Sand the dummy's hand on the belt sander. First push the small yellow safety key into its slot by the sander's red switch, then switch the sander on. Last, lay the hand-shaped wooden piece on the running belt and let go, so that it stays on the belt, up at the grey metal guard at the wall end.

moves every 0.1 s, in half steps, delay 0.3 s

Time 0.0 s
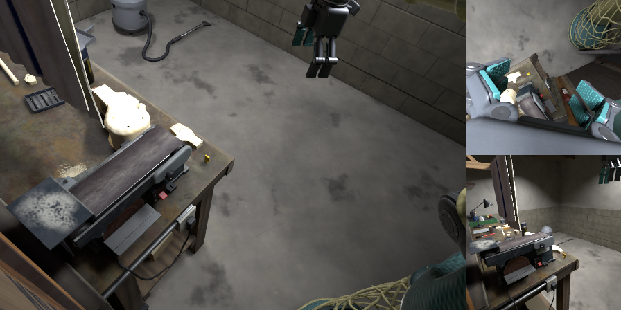C552 R565608409500600500515500401112e613530301

hold
R499500499
R493506498499498501500
R484518501496494501500e484504512
R473532503493490501500e469510520
R460544504490486501500e462514529
R452556503487482504500e454516539
R448568502484480506500e445520544
R442580501481478509500e439526552
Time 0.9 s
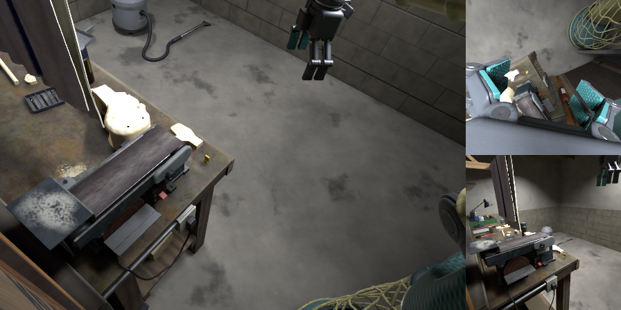C552 R562612410499600497519497402112e609531304

R438590503480476510500e435534559
R433600504480476513500e432540565
R435608505478476515500e429546570
R437614508478476517500e427554574
R440620508479476522500e428560579
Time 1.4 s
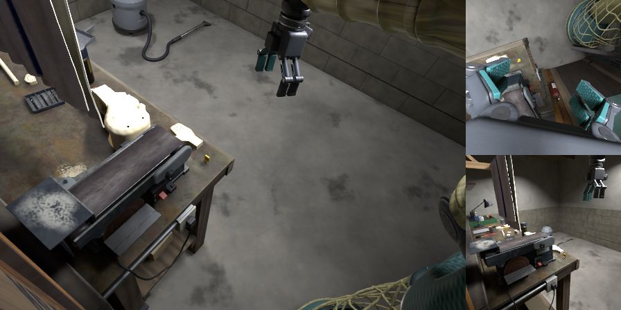C552 R545634411496598480540483410112e590540320

R446620512479478524500e434564579
R453620513480482526500e435570580
R458620516482484527500e441574581
R465616521486486529500e448574580
R472610523489490529500e455574576
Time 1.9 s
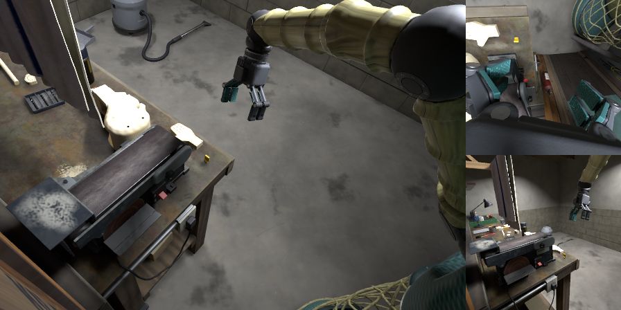C552 R529665413487590459562475426112e571556340

R480602526492494529500e464572570
R486596526494496527500e470570568
R490586528496496525500e476566563
R494574527497498524500e483558556
R499566525499500520500e488552549
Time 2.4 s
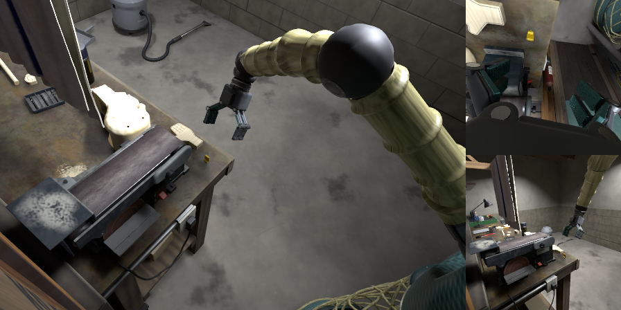C552 R521692419473580447574483435112e561573357

R502554523501500516500e490544539
R503540519501500513500e493536531
R502528514501502510500e496526522
R501518507501502507500e498514513
hold
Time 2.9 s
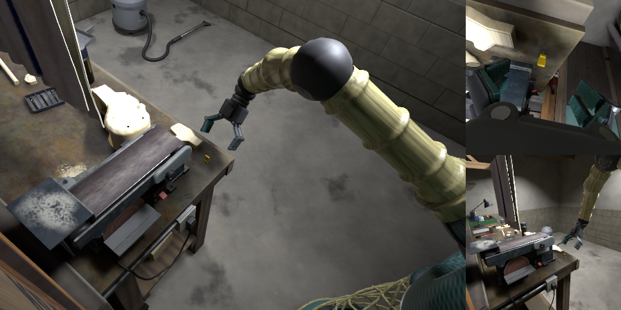C552 R519713427459572444578496438112e556590373

hold
hold
hold
hold
R501498499
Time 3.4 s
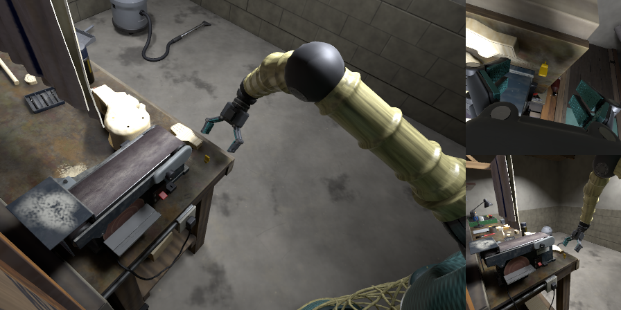C552 R519717428456571445578500437112e556592374

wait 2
R497504494500500500488
R493512490500500500461
R489522485
R488528481500502500460
R485530478500502500475e488520490
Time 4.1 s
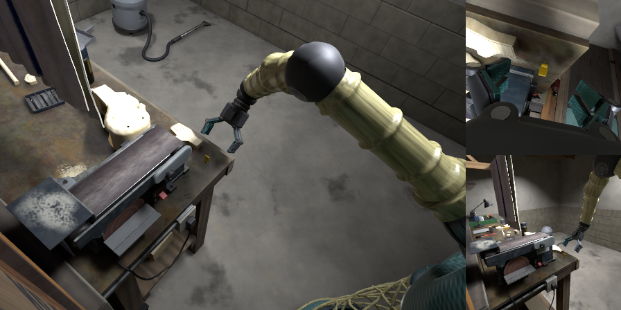C552 R519717427456571445578500437106e556592374

R487528480500502500479
R490520483
R495514488501502501494
R496508493
R499504496500500500500
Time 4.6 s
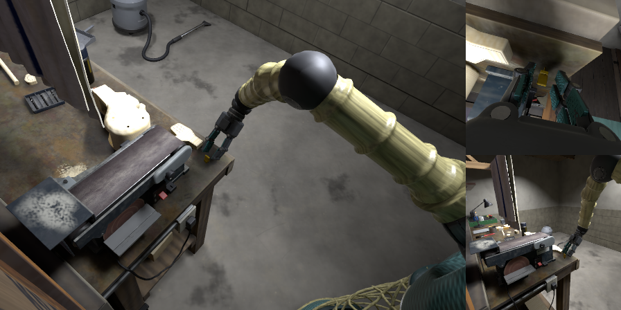C552 R515725423455571445577499436038e553596373

hold
hold
R500500500500500500466
hold
R500498497
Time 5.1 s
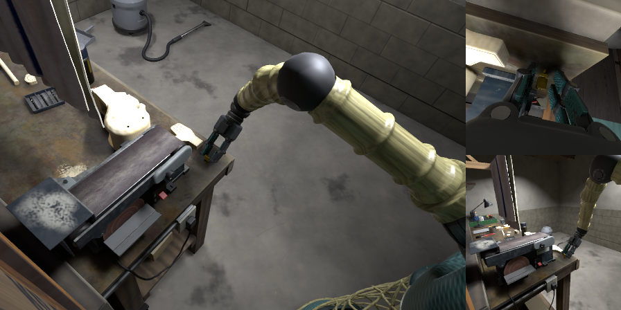C552 R514727422455570445577500436034e553597373

hold
hold
hold
R501490499500502500500
R501480499500504500500
R502474496500512500500e504476480
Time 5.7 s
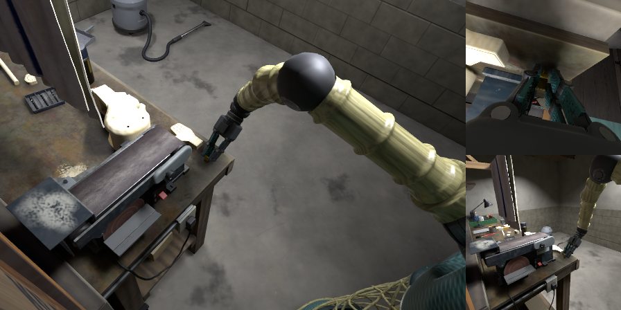C552 R514727421455570445577500436019e553597373

R500472492500520500500
R502476487501528499500
R502480487501534499500
R504482486500538500500e509460468
R502482485500540500500e507462464
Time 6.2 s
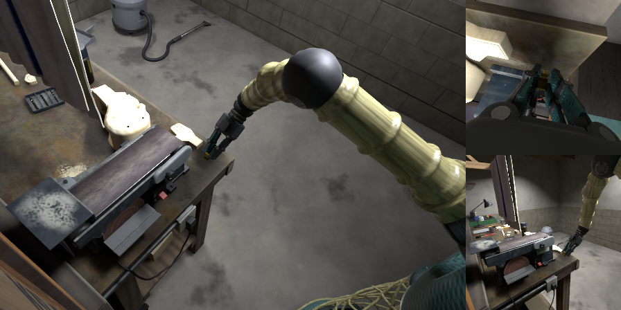C552 R514721421449570451569500428019e554593370

R502482485500540500500e508464461
R501484483500538500500
R498484483500538500500
R497484481500538500500
R495484477500540500500
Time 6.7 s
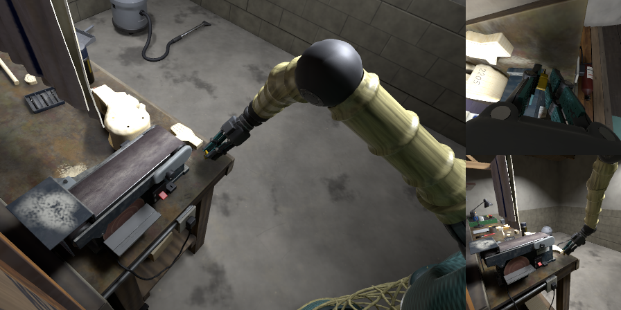C552 R515717417435571472539500408019e556582361

R493488474501540499500
R490488471501538499500
R485490465500538500500
R478494458500538500500
R469498448500540500500
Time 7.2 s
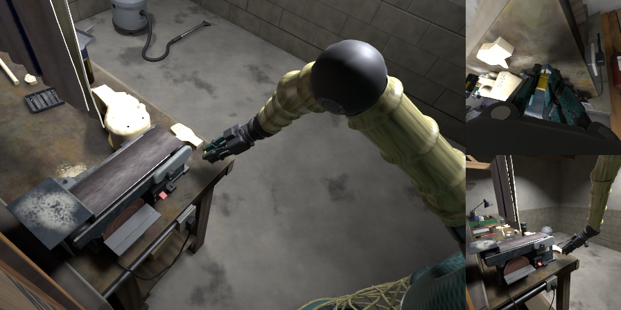C552 R513713411429571499501500400019e558573344

R455504430500540500500
R444508418500538500500
R440512416500538500500
R444512424500534500500
R453510443500528500500
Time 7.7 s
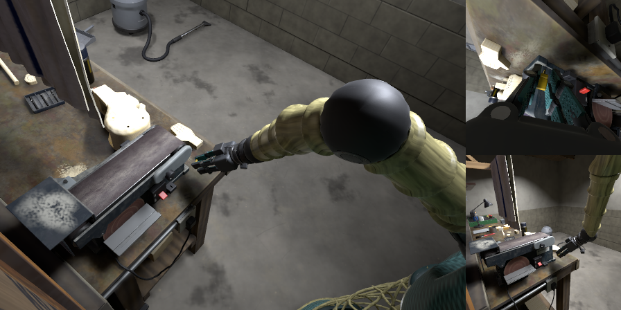C552 R503713396433571524465499406019e558574315

R462508461500522500500e503540414
R473508479500514500500e500538438
R481504491500508500500e499528460
R487502498501506501500
R491500502501504501500
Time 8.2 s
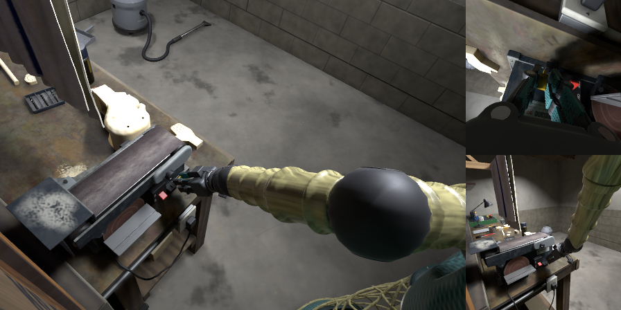C552 R491716383441571539444499417019e558584290

R496502501500502500500
R497500500500502500500
R497500500
hold
hold
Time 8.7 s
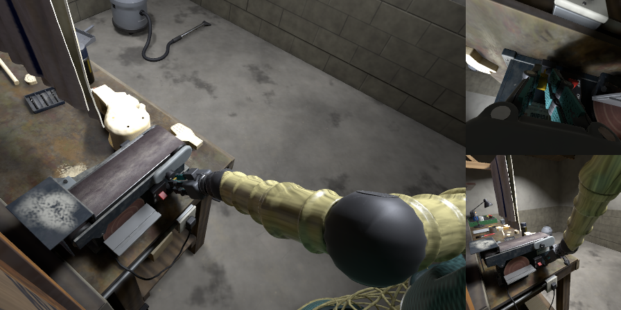C552 R489716382442570541441499419019e558587287

hold
R500500500e499504496
R496502498e498510491
R492502500e496516490
R490504498e498516486
R493504498e498514489
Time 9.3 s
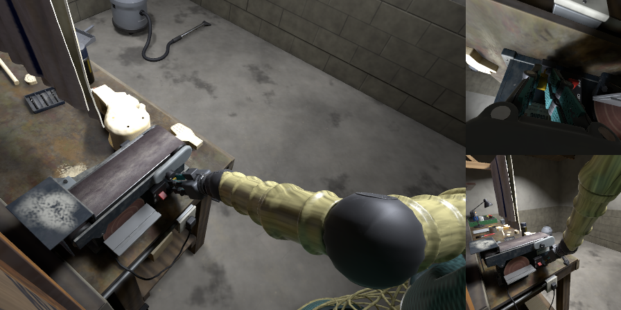C552 R489717383442570541441499419019e558588286

R497506500e496512496
R499506501e496508498
R497506503e496508501
R499508501e496508501
R500510500e496510501
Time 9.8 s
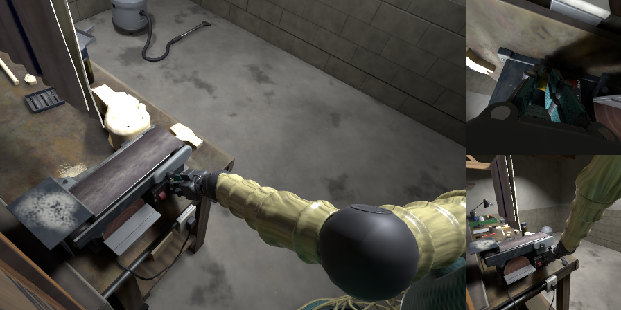C552 R487718382442570541441499419019e557591284

R500514500e494512500
R500516500e494512500
R501516499e494512500
R500520500e494512503
R500522500e493510507
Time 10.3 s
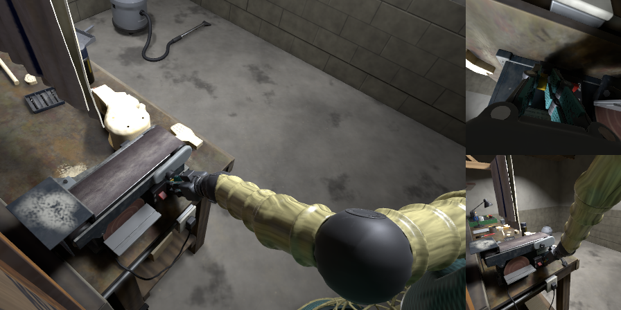C552 R487720383442570542441499419019e556594283

R500520500e493508507
R500502500499500499500
hold
hold
R500502500
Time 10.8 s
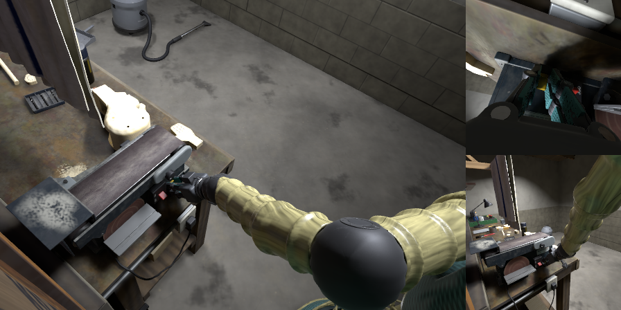C552 R487721383441569542441499419019e555596281

hold
hold
R500502500499500499510
R500502500499500499505
R499500499499500499500
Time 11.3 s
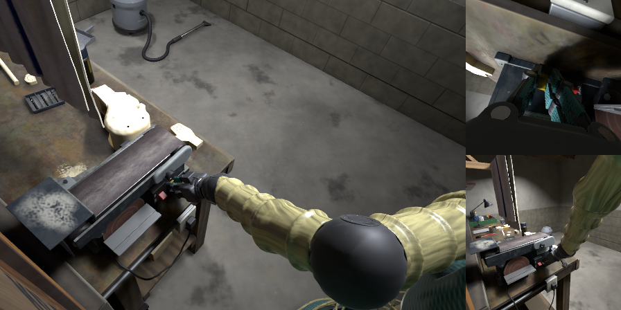C552 R487721383441569542441499419019e555595282

hold
R503498497
R509496498
R516494491500500500503
R529496482500498500500
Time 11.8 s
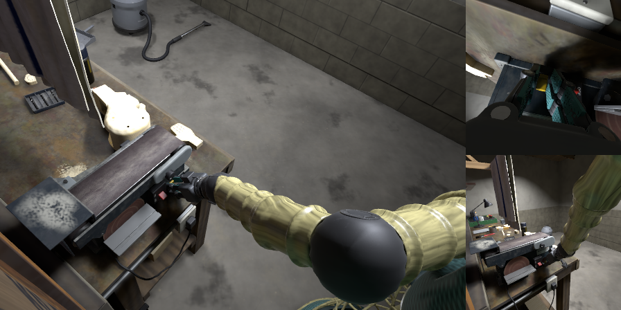C552 R487721383442570541441499420024e555594284

R536500465501492499513
R535504444501486499500e522500456
R516506434501486499506e523492466
R479506441501492499500e515492481
R454506461499500499495e503494500
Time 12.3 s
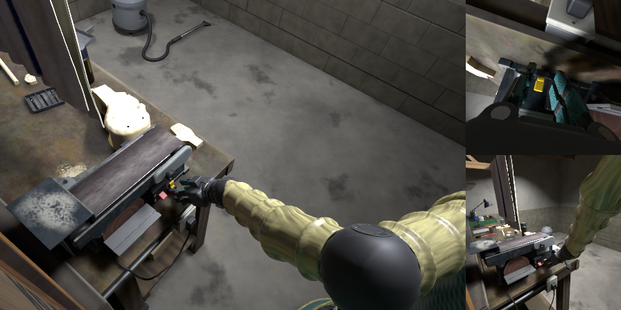C552 R493721377441570539444499417039e558594278

R449506492499508499500e492500512
R460504512500512500500e489506515
R472500514500510500500e491508511
R484500509500506500500
R491500505500504500500
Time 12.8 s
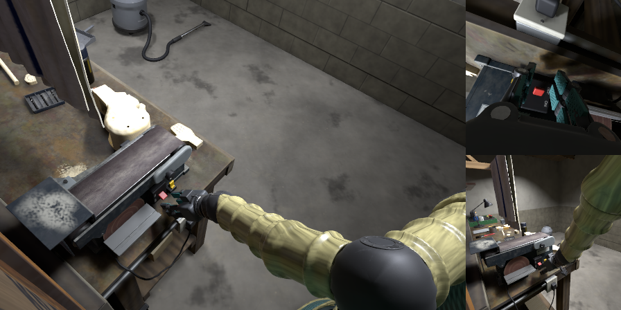C552 R485723368442571540444500417038e560593275

R497500503500502500497
Re500508492
R500500500500500500480
hold
hold
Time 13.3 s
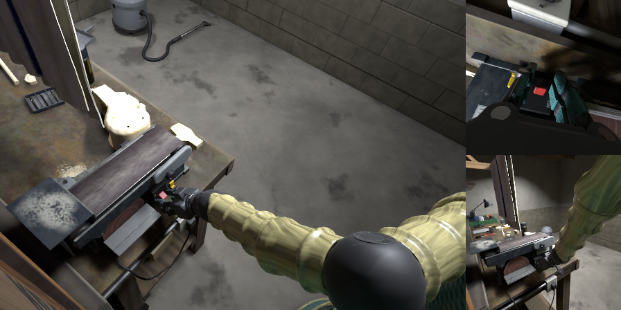C552 R482723370443571542441500419035e559594276

hold
R500498500
R500494500
R500490500500500500490
R500484500
R500480500
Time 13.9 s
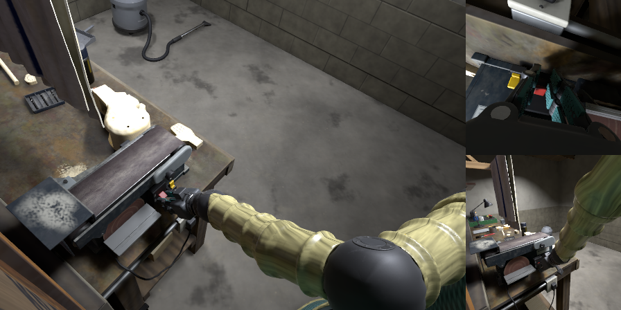C552 R482723370443571542441500419022e559595275

R500476500
R500476500
R499478501
hold
hold
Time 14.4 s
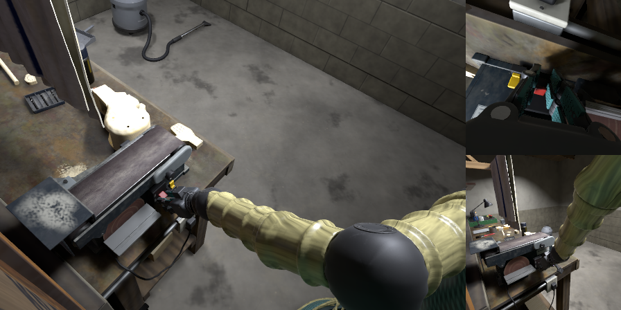C552 R483722369445573541441500419022e560591277

hold
hold
hold
hold
hold
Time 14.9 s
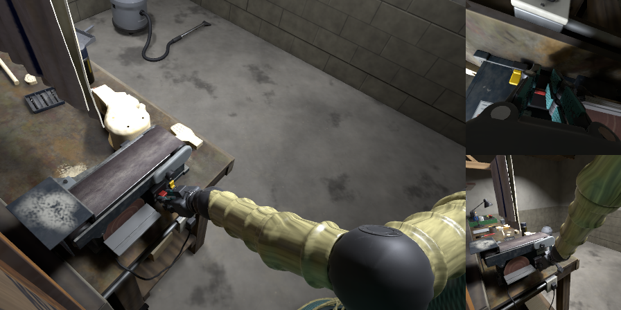C552 R483720369444572540441500419022e560591277

hold
hold
hold
hold
hold
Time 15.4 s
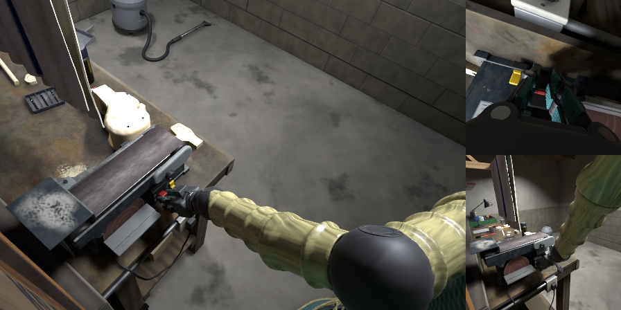C552 R483720369444572541441500419022e560591277

hold
hold
hold
hold
hold
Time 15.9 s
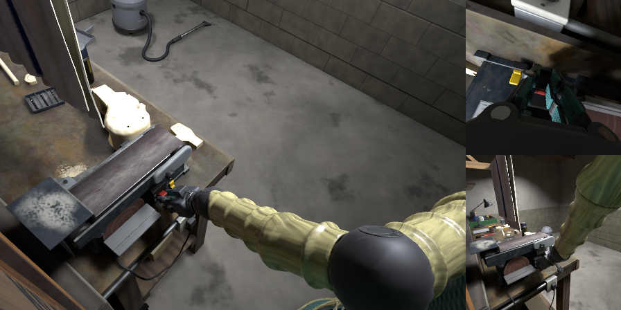C552 R483720369444572541441500419022e560591277

hold
hold
hold
hold
R501498499500500500500
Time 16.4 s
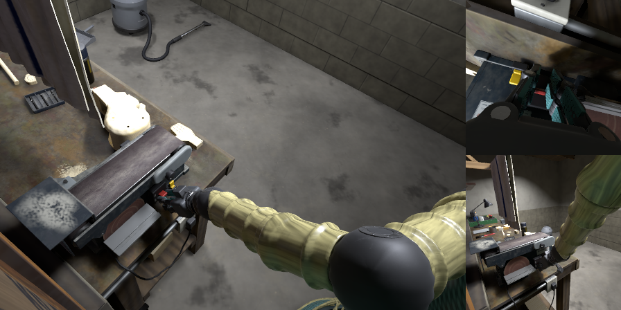C552 R483720369444572541441500419022e560591277

hold
hold
hold
hold
hold
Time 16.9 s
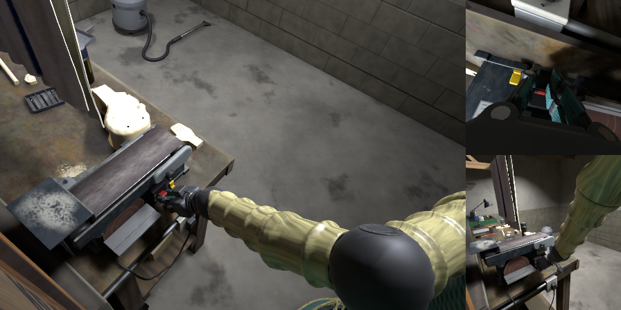C552 R483720369444572541441500419022e560591277

hold
hold
R501498499500500500514
hold
hold
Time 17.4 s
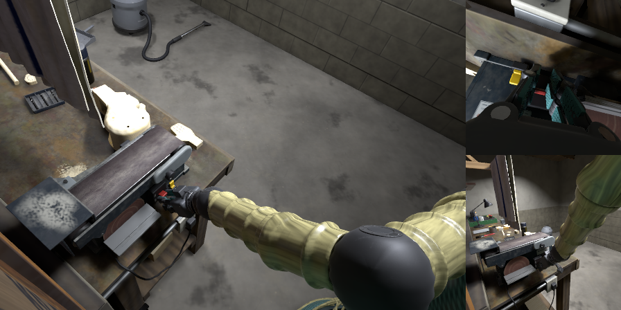C552 R483720369444572541441500419022e560591277

R500500500
hold
R501496499501498501500
R504490499503496503500
R513488494503490503503
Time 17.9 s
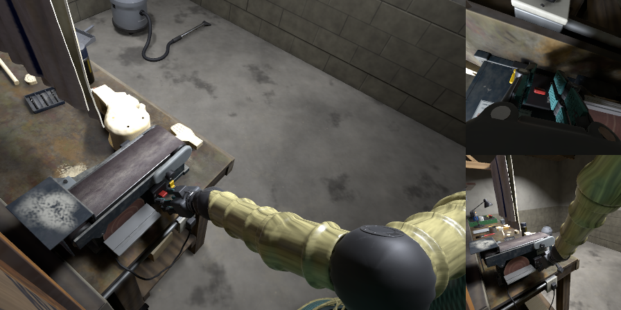C552 R483720369444572541441500419036e560591277

R520488490500484503504
R532486487499478501500
R542484489500472500504e508480503
R553484511500470500500e499478523
R562484541500470500505e486480550
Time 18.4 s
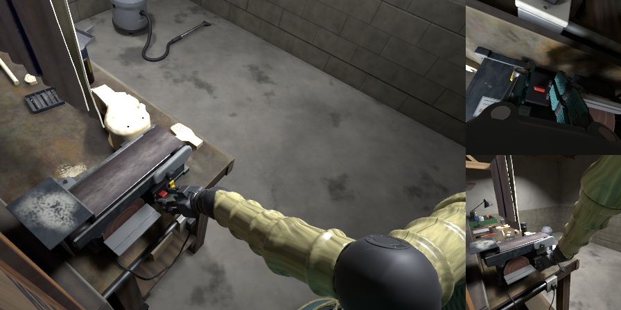C552 R486718368439571536449500414040e562590274

R565486568500472500500e475480577
R563486584500474500506
R556488592497478497500
R551490594496480493509
R539492600498486489500
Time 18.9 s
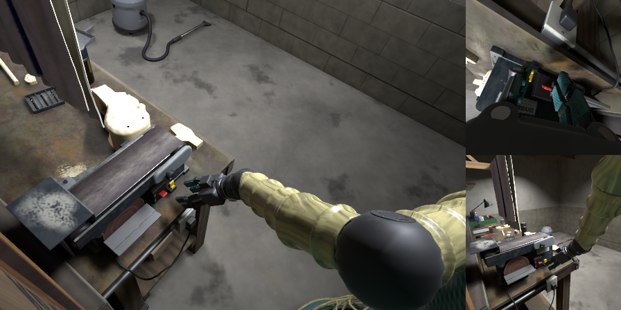C552 R499714374432571521471500404049e560586283

R528496605498492483511
R508498604497498476500
R491500603494506470510
R477504594494512467500
R468506583494516467509e490516555
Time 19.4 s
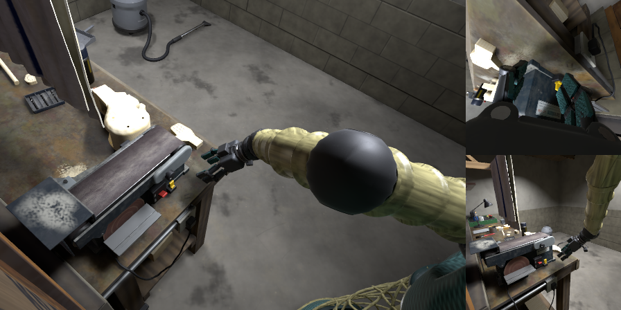C552 R512712403438578508486500401074e553581317

R460506572496518469500e477542529
R454508563494518470508e468562515
R453508556492520470500e461580511
R454510553492522470507e461590514
R452510549491522473500e465590524
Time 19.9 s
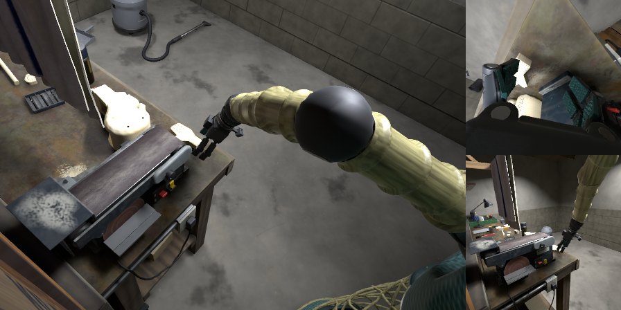C552 R505714424461592509476499403091e551584330

R455510543491520476504e473584536
R464508538491516478500e481570542
R472506528492512485500e488554540
R481502520495510491500e493536536
R487502512496508493500
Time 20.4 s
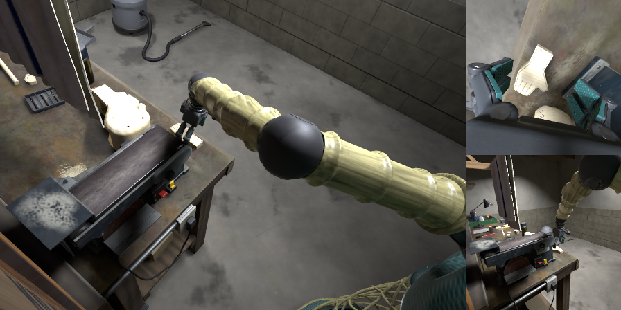C552 R492717439491600504456500410108e541610339

R491500508
R494500505499502499500
hold
hold
hold
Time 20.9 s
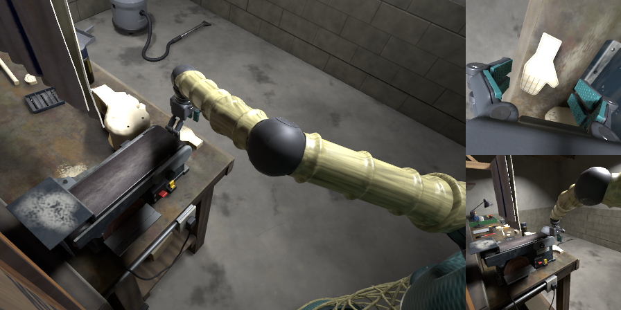C552 R487718444500600501450500413108e540617345

hold
hold
hold
hold
hold
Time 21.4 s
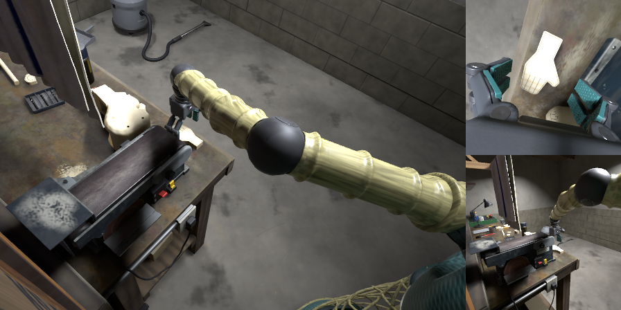C552 R487718444500600500450500414108e540617345

hold
hold
hold
hold
hold
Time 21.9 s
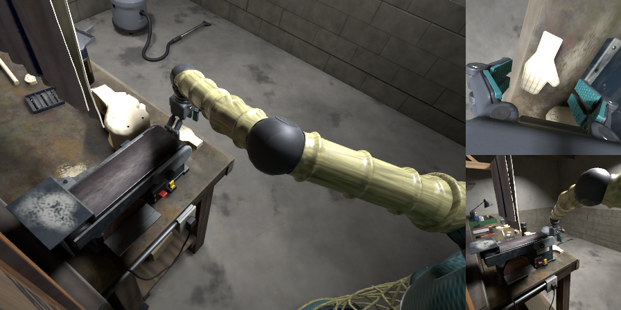C552 R487718444500600500450500414108e540617345

hold
hold
hold
hold
hold
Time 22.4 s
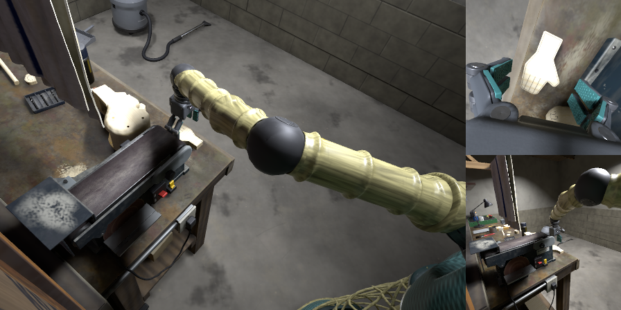C552 R487718444500600500450500414108e540617345

hold
hold
hold
hold
hold
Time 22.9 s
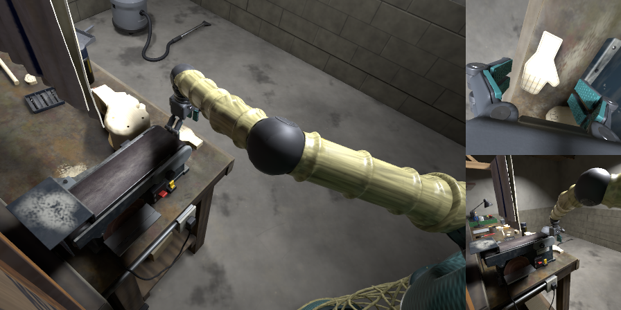C552 R487718444500600500450500414108e540617345

hold
hold
hold
hold
hold
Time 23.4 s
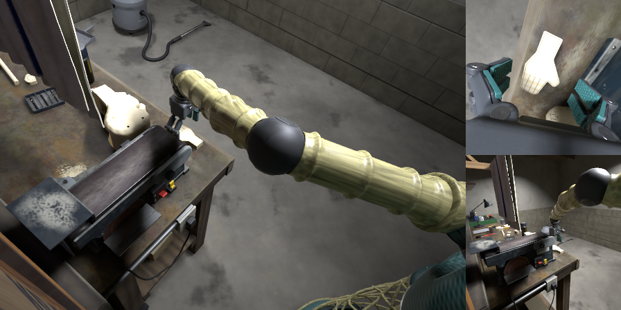C552 R487718444500600500450500414108e540617345

hold
hold
R501504499
R501512499
R500524500
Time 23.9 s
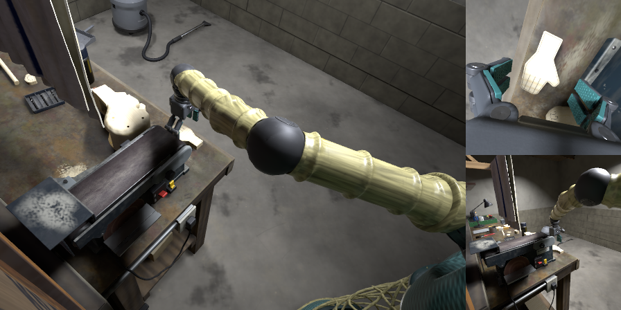C552 R487718444500600500450500414108e540617345

R500532500500500500497
R501538499
R500536497e494526505
R500526497e494524503
R501518499
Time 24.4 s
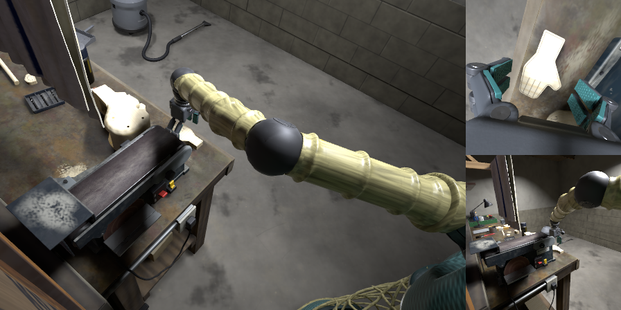C552 R487723445500600500450500414106e540619347

R501512499
R501506499
hold
hold
R501498499500500500460
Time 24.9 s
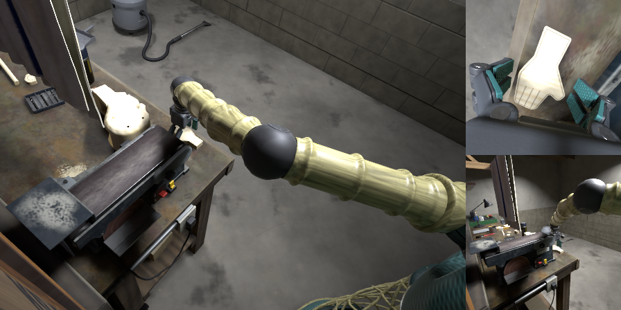C552 R487730445500600500450500413105e539624347

R500498500500500500460
R500498500500500500460
R501498499500500500460
R501498499500500500490
R501498499500500500490
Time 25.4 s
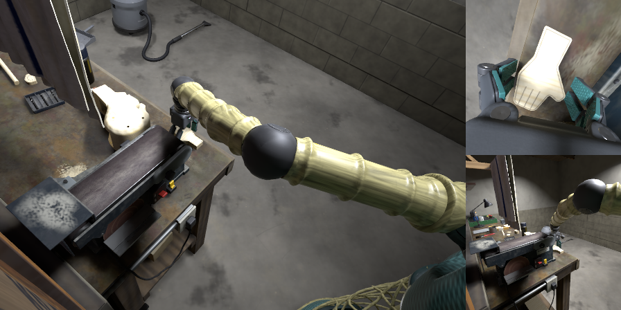C552 R487730445500600500450500413085e539624347

R501498499500500500490
hold
hold
hold
hold
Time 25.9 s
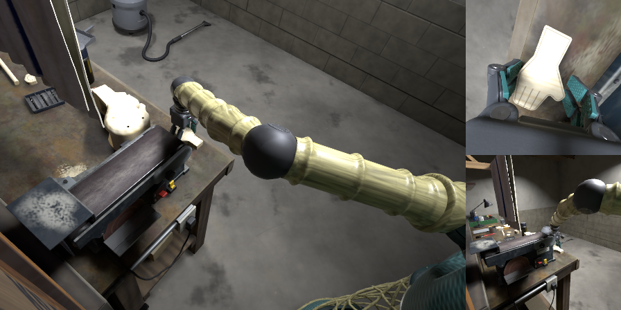C552 R487730445500600500450500413084e539624347

hold
hold
hold
hold
hold
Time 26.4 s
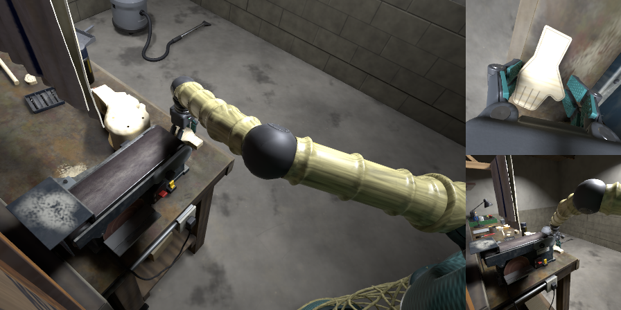C552 R487730445500600500450500413084e539624347

hold
hold
hold
hold
hold
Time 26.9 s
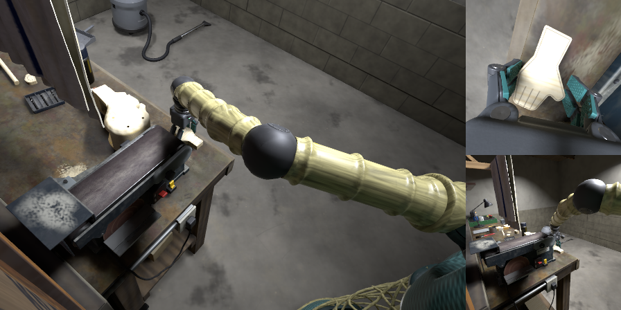C552 R487730445500600500450500413084e539624347

hold
hold
hold
hold
hold
